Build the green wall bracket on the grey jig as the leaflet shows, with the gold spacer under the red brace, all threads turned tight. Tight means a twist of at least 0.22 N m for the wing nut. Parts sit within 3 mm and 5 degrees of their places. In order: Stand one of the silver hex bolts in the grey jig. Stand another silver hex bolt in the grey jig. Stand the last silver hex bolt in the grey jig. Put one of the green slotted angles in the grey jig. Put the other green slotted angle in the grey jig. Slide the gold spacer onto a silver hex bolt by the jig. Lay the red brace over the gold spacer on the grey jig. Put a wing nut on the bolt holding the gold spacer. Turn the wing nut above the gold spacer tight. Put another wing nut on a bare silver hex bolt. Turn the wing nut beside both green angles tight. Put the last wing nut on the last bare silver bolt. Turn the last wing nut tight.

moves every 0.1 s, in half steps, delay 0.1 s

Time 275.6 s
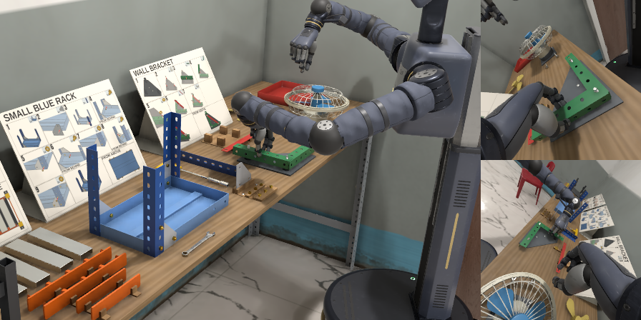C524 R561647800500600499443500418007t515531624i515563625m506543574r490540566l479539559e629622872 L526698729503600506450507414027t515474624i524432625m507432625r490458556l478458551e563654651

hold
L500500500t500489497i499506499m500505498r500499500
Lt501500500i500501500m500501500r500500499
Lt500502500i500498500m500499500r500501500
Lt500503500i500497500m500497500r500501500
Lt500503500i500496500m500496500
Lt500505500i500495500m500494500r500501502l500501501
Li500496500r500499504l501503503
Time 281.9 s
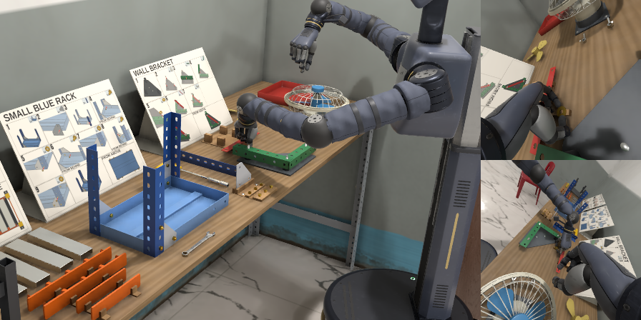C524 R561647800500600499443500418007t515531624i515563625m506543574r490540566l479539559e629622872 L516708755500600500499500400009t517471606i518438608m506456574r490460566l479461560e560657668

Lt500499500i500501500
Lt500498499i500503498m500500499r500500499l500500499
Lt501497498i501504497m500500497r500500497l501500497
L500496500
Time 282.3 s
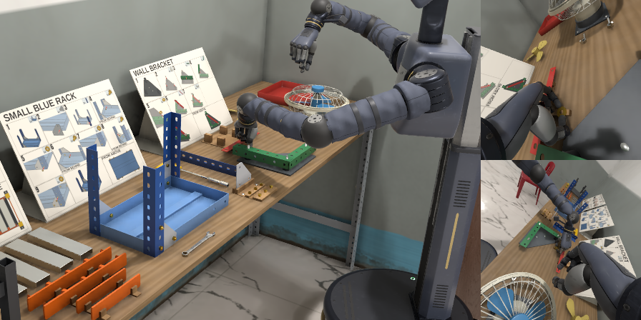C524 R561647800500600499443500418007t515531624i515563625m506543574r490540566l479539559e629622872 L516708755500600500499500400008t517471607i518438608m506456573r490460565l479461559e560657668

L500488500t500496498i501505498m500500497r500500497
L500482500m500500497r500500497l500500497
L500482500m500500497
L500486500m500500497r500500497
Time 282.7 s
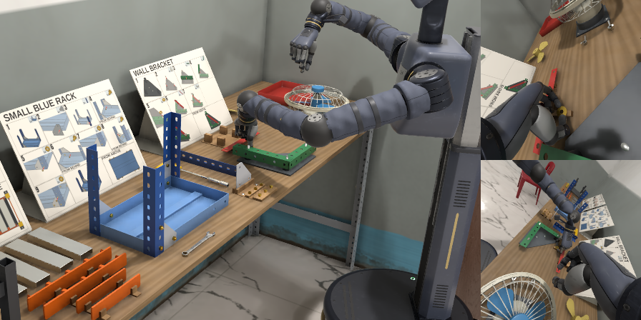C524 R561647800500600499443500418007t515531624i515563625m506543574r490540566l479539559e629622872 L516705755500600500499500400008t518470607i518438608m506456569r491460562l479461555e559655667

Lm500500497r500500497l500499498
hold
Lm500500497r499499498
hold
L507496498m500499498r500499499l500499499
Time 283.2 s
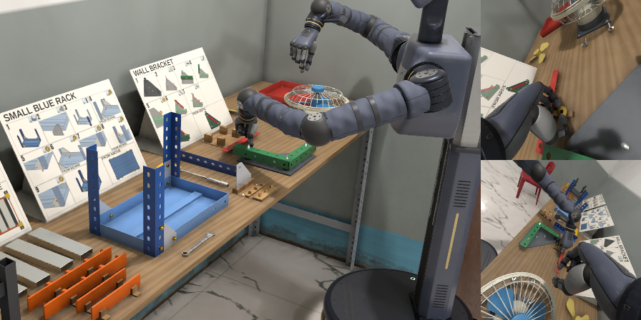C524 R561647800500600499443500418007t515531624i515563625m506543574r490540566l479539559e629622872 L516704755500600500499500400008t518470607i518438608m506456566r490460559l479460553e559655667

L522490495
L539482494498502499500
L556474493498504496500r500498499
L573466488498506493500
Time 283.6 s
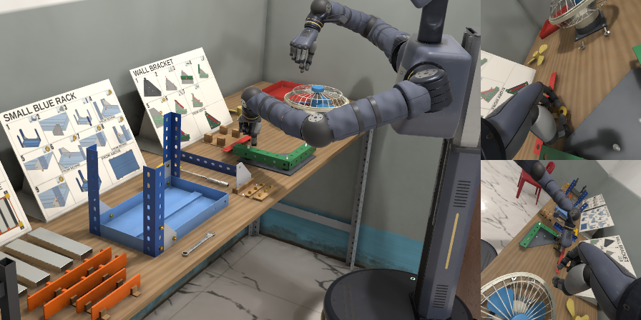C524 R561647800500600499443500418007t515531624i515563625m506543574r490540566l479539559e629622872 L522702754501600500498500400008t518470607i518438608m506455564r490459558l478459552e560654662

L588460486495508490500
L598456486495510490500e503480466
L601458486495510490500
L597466485495508490500
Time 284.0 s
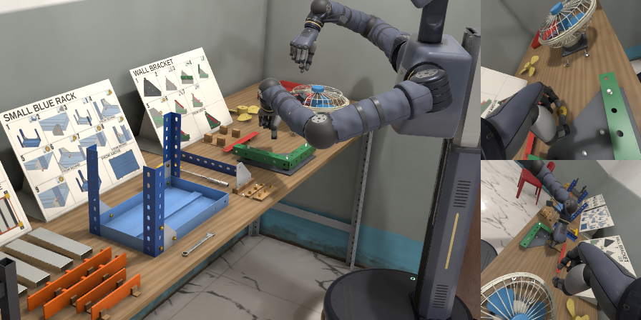C524 R561647800500600499443500418007t515531624i515563625m506543574r490540566l479539559e629622872 L541693751506600497492497400008t518470607i518438608m506455564r490457557l478459552e561651655

L587474487495508490500
L573488491496506492500
L556506493498504493500
L536518494
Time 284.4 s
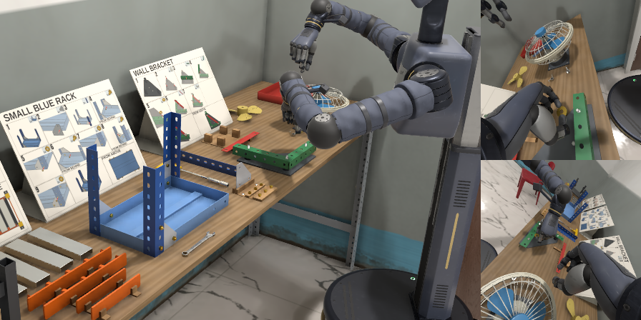C524 R561647800500600499443500418007t515531624i515563625m506543574r490540566l479539559e629622872 L559689749511599493487495401008t518470607i518438608m506455564r490457557l478459552e562651651

L515520497
L503516500
L500510500
hold
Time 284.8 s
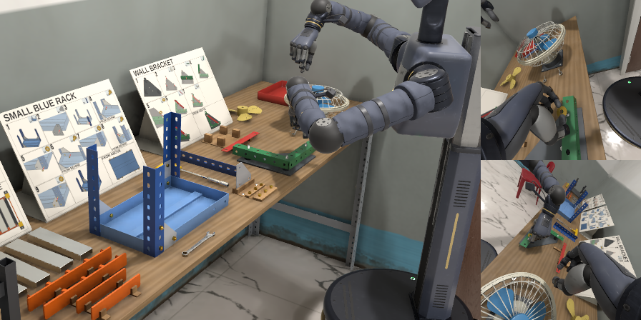C524 R561647800500600499443500418007t515531624i515563625m506543574r490540566l479539559e629622872 L562693748512599493486495401008t518470607i518438608m506455564r490457557l478459552e563653651

hold
hold
L500506500
L498512499
L500516500
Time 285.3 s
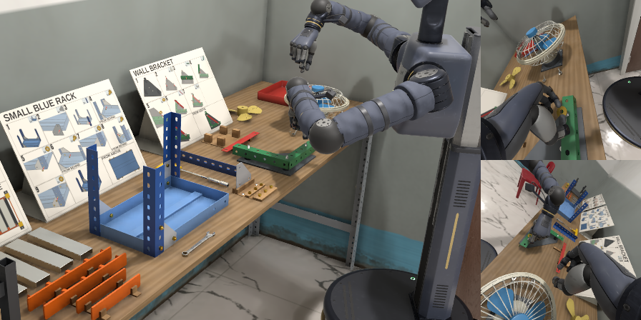C524 R561647800500600499443500418007t515531624i515563625m506543574r490540566l479539559e629622872 L562694748512599493486495401008t518470607i518438608m506455564r490457557l478459552e564654650

L500518500
L500516500
L500510500
L500506500
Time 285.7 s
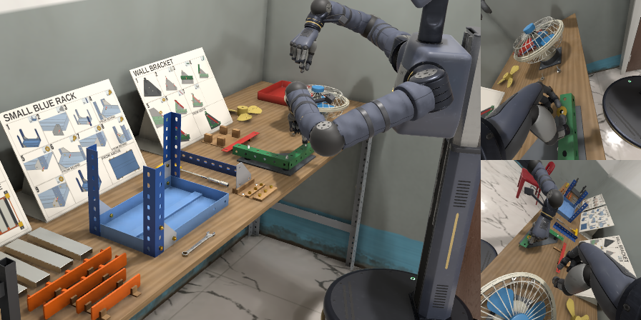C524 R561647800500600499443500418007t515531624i515563625m506543574r490540566l479539559e629622872 L562697748512599493486495401008t518470607i518438608m506455564r490457557l478459552e564655651

L500506500
L500508500
L500510500
L500510500
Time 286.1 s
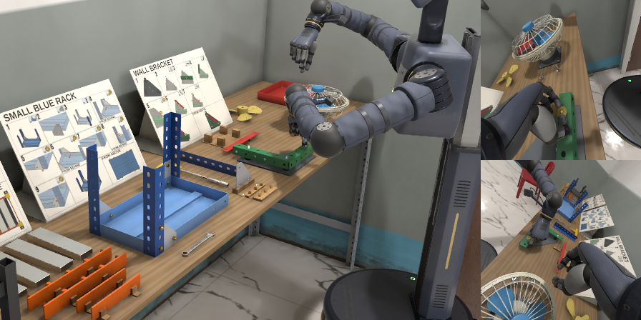C524 R561647800500600499443500418007t515531624i515563625m506543574r490540566l479539559e629622872 L562699748512599493486495401008t518470607i518438608m506455564r490457557l478459552e564656651

L500508500
Le498496499
hold
hold
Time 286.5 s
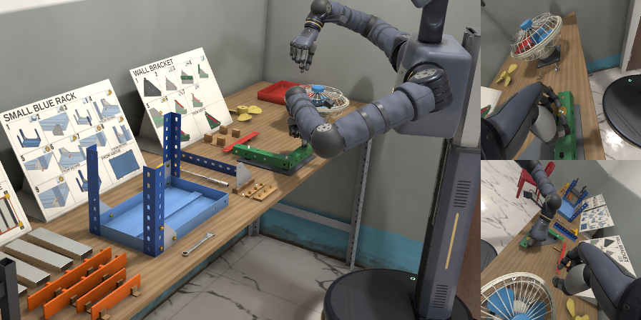C524 R561647800500600499443500418007t515531624i515563625m506543574r490540566l479539559e629622872 L562700749512599493486495401008t518470607i518438608m506455564r490457557l478459552e564656650

hold
Lt499498499i500503499
Lt501500500i500501500
Lt500502500i500498500
Lt500504501i500497500
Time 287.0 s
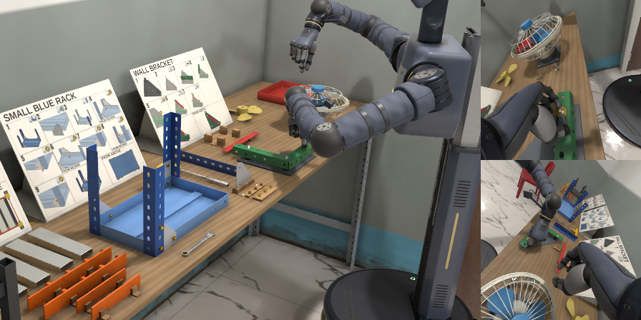C524 R561647800500600499443500418007t515531624i515563625m506543574r490540566l479539559e629622872 L562700748512599493486495401009t518470607i518438608m506455564r490457557l478459552e564656650

Lt500505500i500495500
Lt499506501i499493500m500501504r500501502l500501502
Lt499504499m500501507r500500504l501502503
Lt499502499m500501507r500501504l500501505
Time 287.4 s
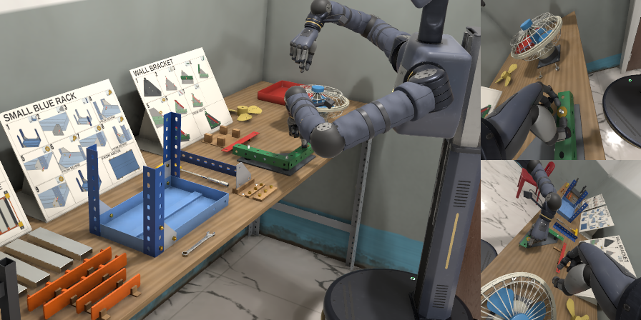C524 R561647800500600499443500418007t515531624i515563625m506543574r490540566l479539559e629622872 L562700748512599493486495401017t517476608i517431608m506456566r490458558l478460553e564656650

Li500499499m500500506l500501504
Lr499500502l500500503
L500492500r499500502
L500478500m500500501l501500502
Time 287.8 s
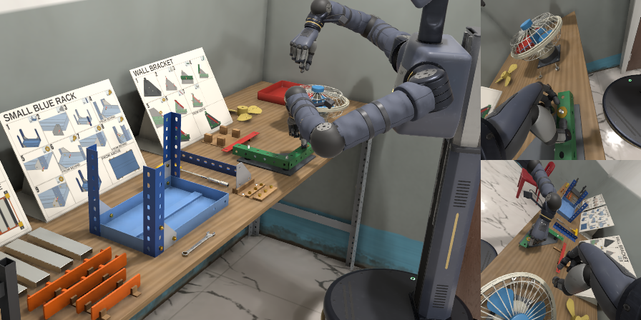C524 R561647800500600499443500418007t515531624i515563625m506543574r490540566l479539559e629622872 L562700748512599493486495401019t517477606i517430607m506456573r490458562l478461558e564656650

L500470500r500500502
L501474498
L501482498r500500502
Lr500501501
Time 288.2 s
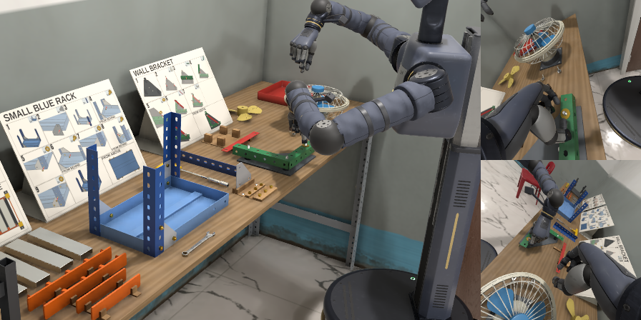C524 R561647800500600499443500418007t515531624i515563625m506543574r490540566l479539559e629622872 L562695748512599493486495401019t517477606i517430607m506456574r490458564l479461560e563654650

hold
Lr500501501
hold
Lt500500501i500499502m500500501
Lt501505509i500492511m500499512
Lt502517516i501479517m499487534
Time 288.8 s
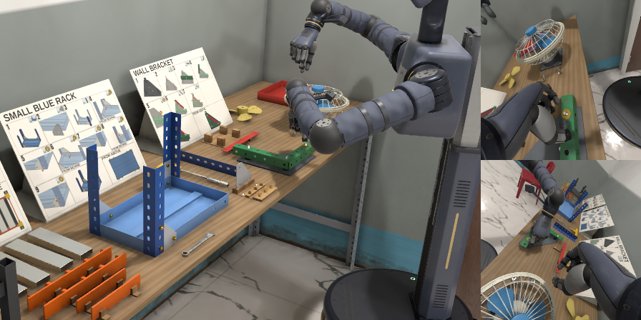C524 R561647800500600499443500418007t515531624i515563625m506543574r490540566l479539559e629622872 L562694748512599493486495401020t517477607i517429609m506456575r490460566l479461560e563653650

Lt499527516i503470514m499456547
Lt500528508i506475506m500442538
Lt498519501i503487500m501451517
Lt498509499i504496499m501475502
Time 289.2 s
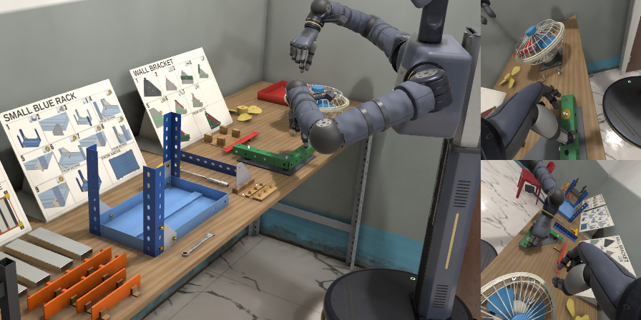C524 R561647800500600499443500418007t515531624i515563625m506543574r490540566l479539559e629622872 L562694748512599493486495401088t517506624i521396625m505410626r490460566l479461560e563654650

Lt498504499m501491499
hold
L496494502501498498500t500488501i501510501m500508500
L492482504500492500500t500488501i500512501m500512500
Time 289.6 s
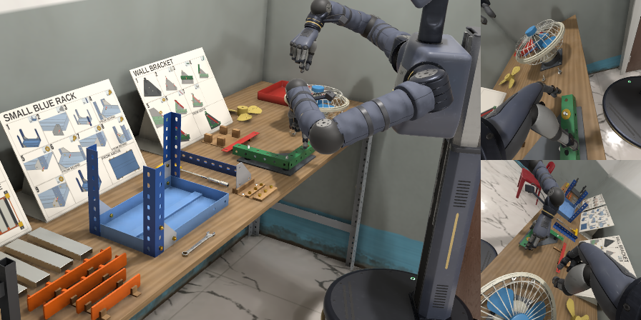C524 R561647800500600499443500418007t515531624i515563625m506543574r490540566l479539559e629622872 L562694748513599493486495401096t515512623i524394624m506394625r490460566l479461560e563653650

L479474509502484501500t500487501i500512500m500512500
L461474514503478503500t500489500i500511500m500512500
L441478520502468504500t500487500i500512500m500512500
L427484527502458504500t500488500i500513500m500512500
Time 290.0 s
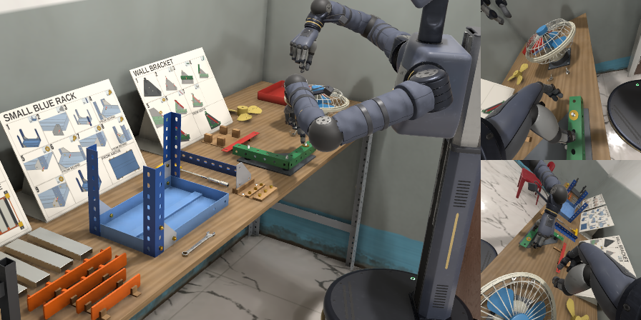C524 R561647800500600499443500418007t515531624i515563625m506543574r490540566l479539559e629622872 L556689751512599496500496400069t515495625i524411625m506410625r490460566l479461560e562651652

L419492531502448507500t500489500i500512500m500512500
L416498531504442508500t500490500i500512500m500512500
L413500531502440510500t500491500i500505500m500505500e488490529
L412502533499440510500t500498500i500504500m500505500
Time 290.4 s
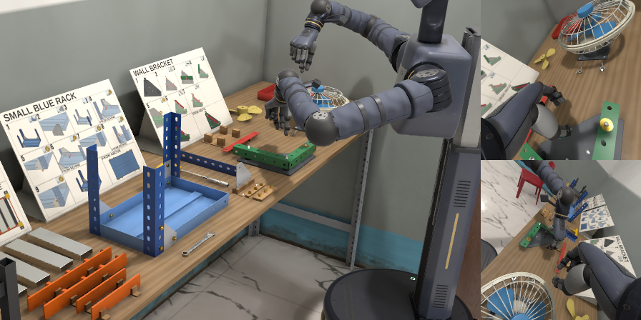C524 R561647800500600499443500418007t515531624i515563625m506543574r490540566l479539559e629622872 L538688757508600502538499407040t515482625i524427625m506426625r490460566l479461560e560649657

L415506532499440510500t500497500m500503500
L417512532499444510500t500495499i500505499m500505499
L423516529498450509500t500498500i500501500m500501500
L433522527498458506500
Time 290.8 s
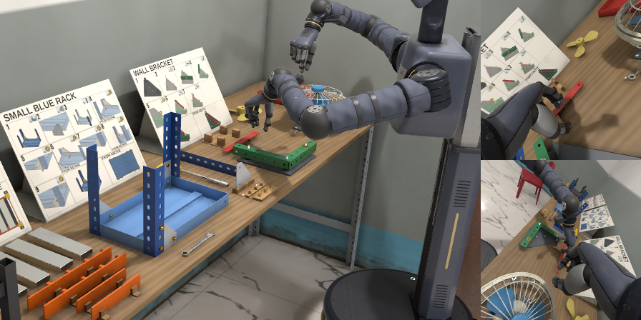C524 R561647800500600499443500418007t515531624i515563625m506543574r490540566l479539559e629622872 L520689764501600503572501431031t515476624i524430625m506430625r490460566l479461560e557649669

L446526520498468506500
L463534513499476504500
L479536509499484504500
L492530504
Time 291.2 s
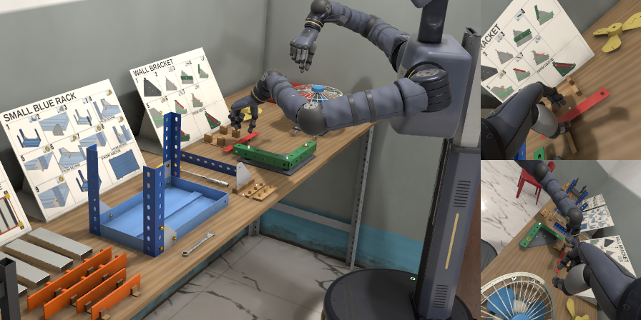C524 R561647800500600499443500418007t515531624i515563625m506543574r490540566l479539559e629622872 L509695768498600502585503448033t515477625i524429625m506429625r490460566l479461560e557652678

L500518500
L501508498
hold
L500500500
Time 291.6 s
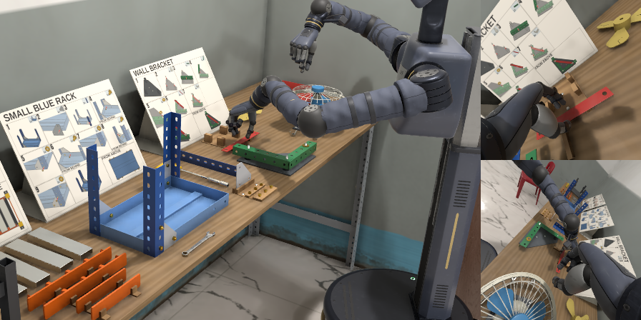C524 R561647800500600499443500418007t515531624i515563625m506543574r490540566l479539559e629622872 L509699768497600502586504449033t515477625i524429625m506429625r490460566l479461560e558653678

hold
L500508500e498496499
L501522498
L500528497
L501528498
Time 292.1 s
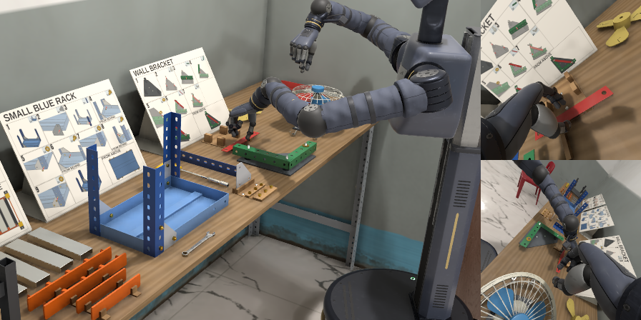C524 R561647800500600499443500418007t515531624i515563625m506543574r490540566l479539559e629622872 L509702768497600502586504449033t515477625i524429625m506429625r490460566l479461560e558654678

L500520500
L500510500
hold
hold
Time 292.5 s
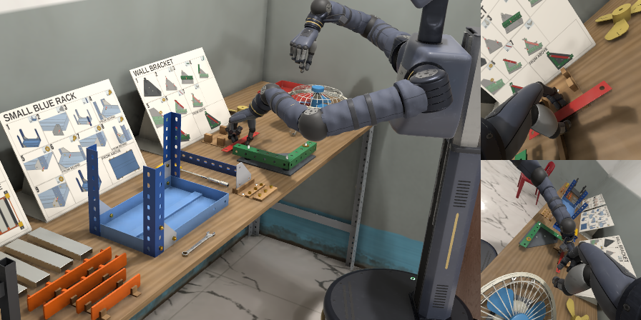C524 R561647800500600499443500418007t515531624i515563625m506543574r490540566l479539559e629622872 L509705768497600502586504449033t515477625i524429625m506429625r490460566l479461560e559655678

L500496500
L500494500
L502496501
L500502500
L500504500
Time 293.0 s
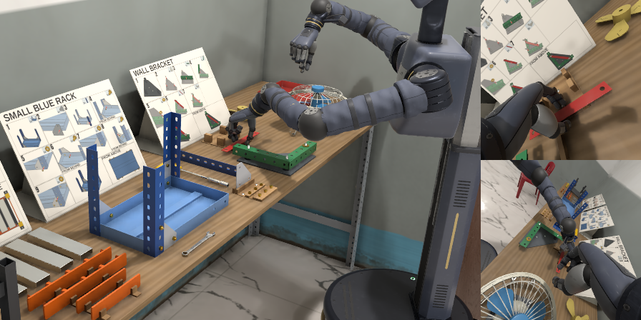C524 R561647800500600499443500418007t515531624i515563625m506543574r490540566l479539559e629622872 L509704768497600502586504449033t515477625i524429625m506429625r490460566l479461560e558655678

hold
hold
hold
Lt500495500i500505500m500505500
hold
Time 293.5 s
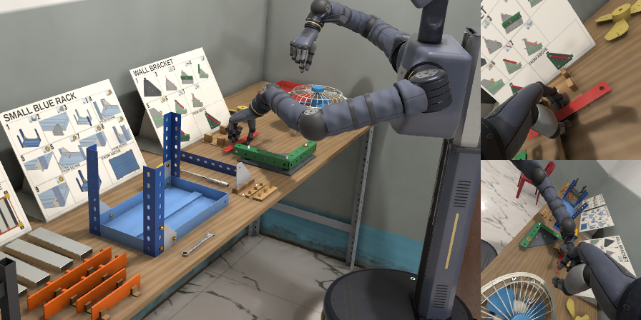C524 R561647800500600499443500418007t515531624i515563625m506543574r490540566l479539559e629622872 L509705768497600502586504449032t515477625i524430625m506430625r490460566l479461560e559655678

Lt500495500i500505500m500505500
Lt500495500i500505500m500505500
Lt500495500i500505500m500505500
Lt500498499i500501499m500501499
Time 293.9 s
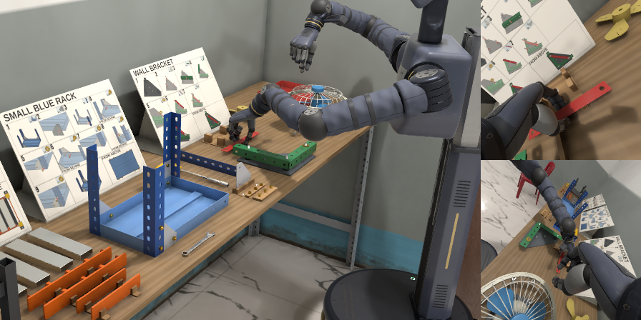C524 R561647800500600499443500418007t515531624i515563625m506543574r490540566l479539559e629622872 L509705768497600502586504449021t515472625i524436626m506436626r490460566l479461560e559655678

Lt500492497i499503498m500502498r500500499l500500499
Lt501486496i499505498m500504497r500500497l500500497
L501496498t501486496i499506499m500506498l501500497
L501488498r500500497
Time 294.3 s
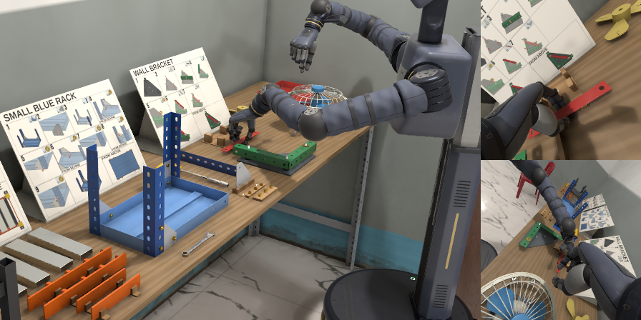C524 R561647800500600499443500418007t515531624i515563625m506543574r490540566l479539559e629622872 L509705768497600502586503449015t515467623i523437625m506437624r490460564l479461558e559655678

L500486500t501493498i500504499m500504499r500500497l501499497
Li500503499m500503499
Lr500500497
Lt500497500i500503500m500503500r500499497l500500498
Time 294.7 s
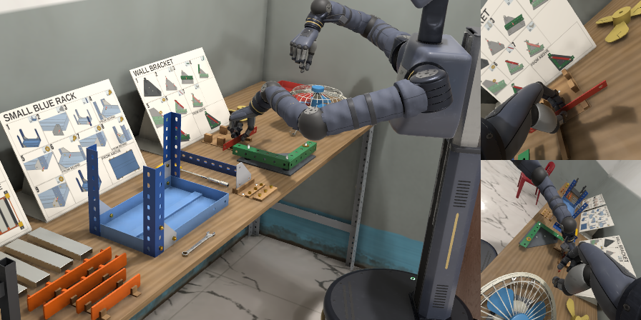C524 R561647800500600499443500418007t515531624i515563625m506543574r490540566l479539559e629622872 L509703768497600502586503449000t516458621i523443624m506442623r490460560l479460555e558655678

Lt500498500m500502500l500500498
Lr500499497l500500498
Lt500497499i499503499m500503499l500499498
Lr500499498
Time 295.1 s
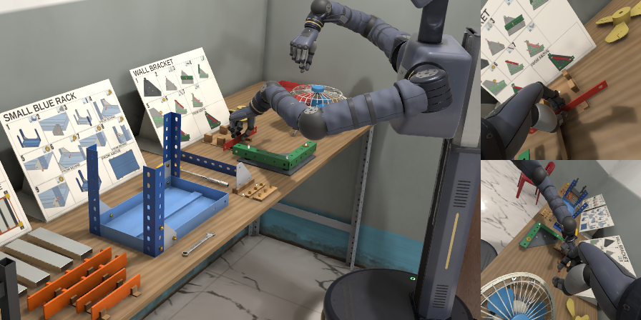C524 R561647800500600499443500418007t515531624i515563625m506543574r490540566l479539559e629622872 L509703768497600502586504449000t516458621i523444624m506443623r490459557l479460552e558655678

Lm500502500
Li500502500r500499499l500499499
Lr499499499
hold
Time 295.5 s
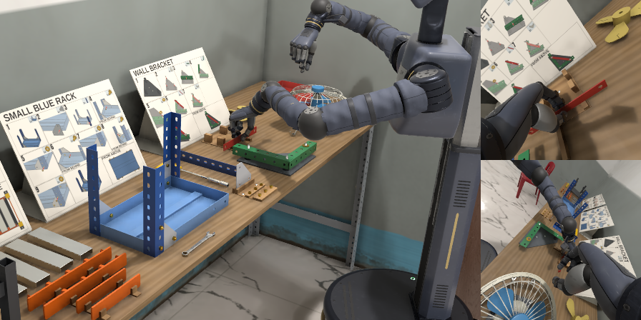C524 R561647800500600499443500418007t515531624i515563625m506543574r490540566l479539559e629622872 L509703768497600502586504449000t516458621i523444624m506444624r490458556l478458551e558655678

L500496500i500503499m499502499
L500486500t500496499r500499500
L500478500
L500476500
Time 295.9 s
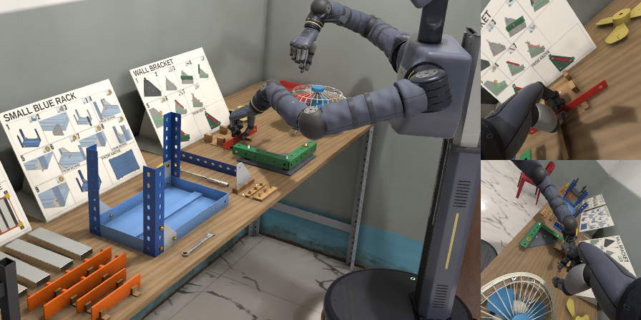C524 R561647800500600499443500418007t515531624i515563625m506543574r490540566l479539559e629622872 L509701768497600502586504449000t516458622i523444624m506444624r490457556l478458551e558654678

L501484498m500503499
hold
L500498500
hold
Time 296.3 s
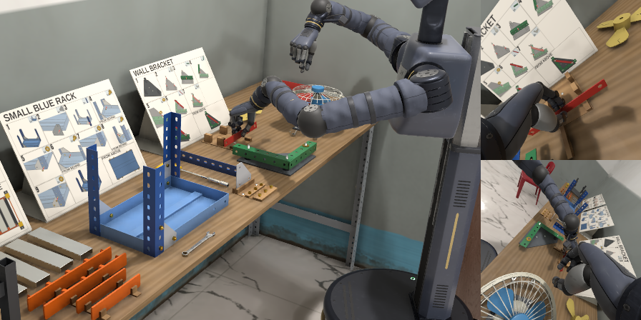C524 R561647800500600499443500418007t515531624i515563625m506543574r490540566l479539559e629622872 L509699768497600502586504449000t516458622i523444624m506444624r490457556l478458551e558653678

hold
hold
L501492498505502507500
L503486497511502515500
L507484495515502523500
